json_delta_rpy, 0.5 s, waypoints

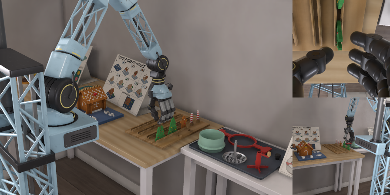R 620 40 132, 1 -9 -100, 12 -99 9, 24, tips 0 -25 176, 30 22 178, 0 23 178, -30 22 178. Camera -540 -1314 908, 58 73 -35, 79 -62 1

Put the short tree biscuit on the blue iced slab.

{"arm": {"position": {"x": 1.0, "y": -0.6, "z": -44.6}, "rotation": {"roll": -0.1, "pitch": 0.0, "yaw": 0.0}, "thumb": {"thumb_x": 0.0, "thumb_y": 0.2, "thumb_z": -0.1}, "index": {"index_x": 0.0, "index_y": -0.5, "index_z": 0.0}, "middle": {"middle_x": 0.0, "middle_y": -0.5, "middle_z": 0.0}, "ring": {"ring_x": 0.0, "ring_y": -0.2, "ring_z": -0.1}}}
